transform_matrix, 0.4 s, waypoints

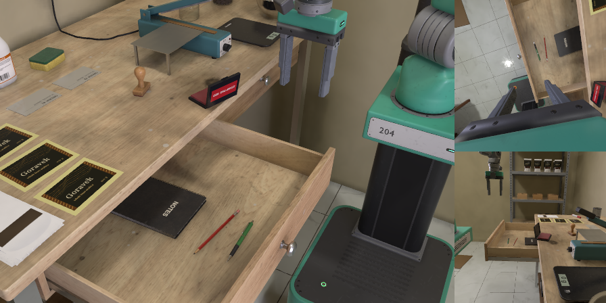R 428 -185 390, 1 1 -100, -5 -100 -1, 71. Camera 1198 92 829, -69 -40 -60, -50 86 1
matrix: 0.999 -0.054 0.005 0.428 -0.054 -0.999 0.008 -0.185 0.005 -0.009 -1.000 0.390; gripper: 0.071

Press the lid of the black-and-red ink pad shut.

matrix: 0.994 -0.111 0.003 0.368 -0.111 -0.994 -0.001 -0.266 0.003 0.001 -1.000 0.352; gripper: 0.013
